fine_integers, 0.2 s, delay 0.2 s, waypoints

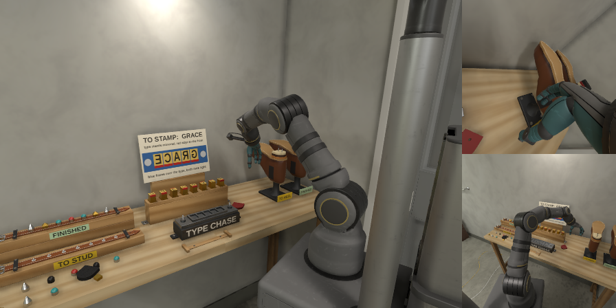R 505 -299 182, 0 0 -100, 16 -99 0, 63, tips 13 1 104, 18 77 105, 3 77 105. Base. Camera -108 665 527, 58 -77 -26, -79 -61 2
50509,-29926,18229,31305,2589,-5,6283,1275,150,10443,1781,7704,10536,314,7681,10540,0,0,0

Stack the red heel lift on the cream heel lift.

52861,-23702,8923,30927,5249,14,6370,1282,64,10442,1782,7683,10538,318,7660,10539,-22,-8,1
